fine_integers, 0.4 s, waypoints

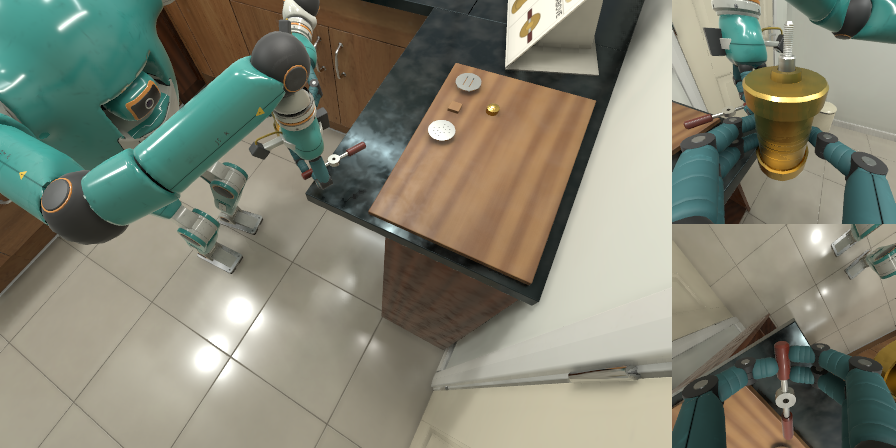R 587 -40 891, 1 1 -100, -81 59 0, 8, tips 0 -13 128, 12 11 130, -12 11 130. L 491 52 932, 26 -93 -27, -96 -27 -2, 48, tips 0 32 145, 12 -33 146, -12 -33 146. Base. Camera 821 -333 1407, -27 37 -89, 91 40 -11
58674,-4016,89108,-14138,27948,37,767,0,-1345,12785,1152,1119,13012,-1152,1145,13033,49134,5152,93241,16225,-12500,12515,4792,0,3216,14501,1151,-3273,14615,-1152,-3300,14626,0,0,0

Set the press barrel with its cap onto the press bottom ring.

58653,-4029,89146,-13986,28072,66,0,0,-320,12150,1152,194,12493,-1152,181,12454,49100,5217,93378,16213,-12489,12527,3357,0,194,13420,1152,-792,13841,-1151,-857,13933,946,17,25
